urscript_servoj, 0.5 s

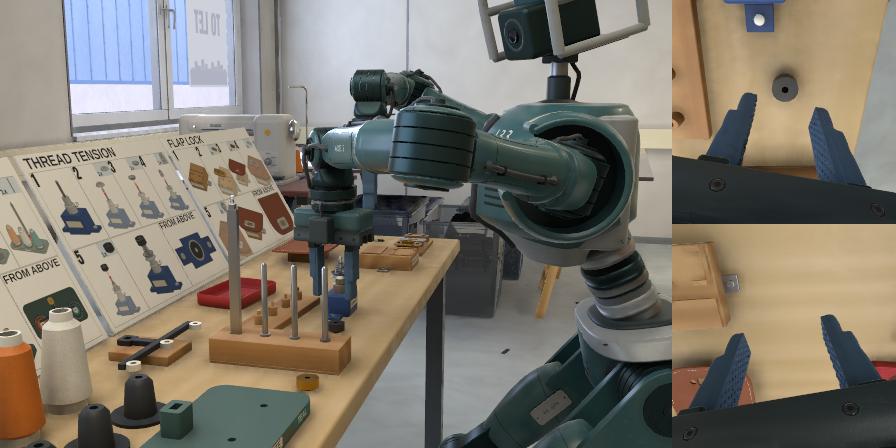R joints 116 38 -94 120 -66 91 -99, 346 -112 154, 0 0 -100, 0 100 0, 58. L joints 110 55 -105 123 101 -85 133, 373 208 66, -1 0 -100, -92 39 1, 44. Torso joints 261. Base. Camera 233 1295 358, 12 -98 -17, -99 -12 -1
servoj([2.0313, 0.6675, -1.6330, 2.0859, -1.1487, 1.5893, -1.7296]) # right
rq_move(120) # right
servoj([1.9147, 0.9656, -1.8323, 2.1411, 1.7574, -1.4884, 2.3161]) # left
rq_move(154) # left
set_torso([0.261])
set_base([0.000, 0.000, 0.0000])

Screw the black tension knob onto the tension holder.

servoj([2.0314, 0.6665, -1.6333, 2.0850, -1.1488, 1.5896, -1.7298]) # right
servoj([1.8799, 0.9638, -1.8493, 2.1497, 1.7157, -1.4596, 2.3280]) # left
